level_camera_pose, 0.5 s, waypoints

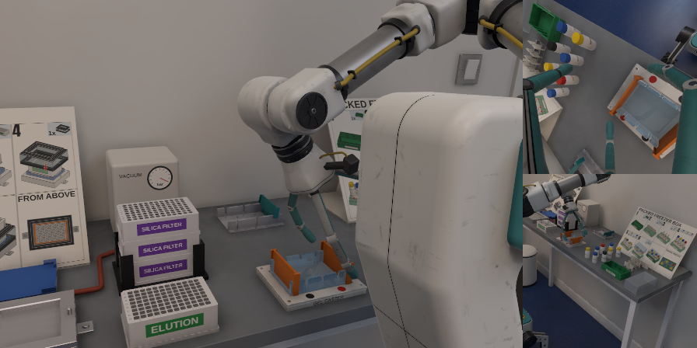R 163 341 702, 50 83 22, -76 55 -33, 140, tips 0 -76 200, 66 38 199, -66 38 199. Camera 413, 1 30 95, 100 -4 0
R541585426550583522424555467140t500500500i500500500m500500500

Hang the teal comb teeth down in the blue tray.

R534578438538591517417541464109t500516500i485492500m515492500
